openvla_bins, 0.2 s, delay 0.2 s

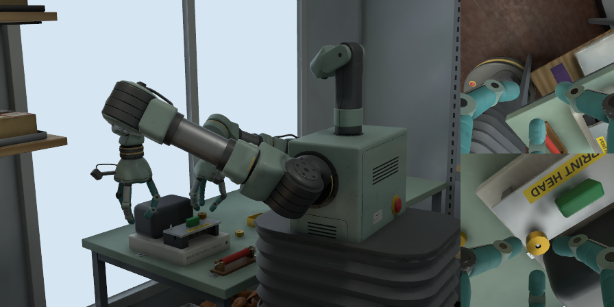R -79 155 1867, -17 95 27, -95 -22 20, 35, tips 0 -25 147, 22 13 146, -22 13 146. L -239 155 1562, 3 98 21, -75 -12 66, 42, tips 0 29 147, 25 -14 147, -25 -14 147. Base. Camera 658, -3 -98 -20

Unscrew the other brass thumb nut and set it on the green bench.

128 129 129 129 128 128 64 128 128 128 128 128 128 128 128 128 128 128 128 128 128 128 75 128 128 128 128 128 128 128 128 128 128 128 128
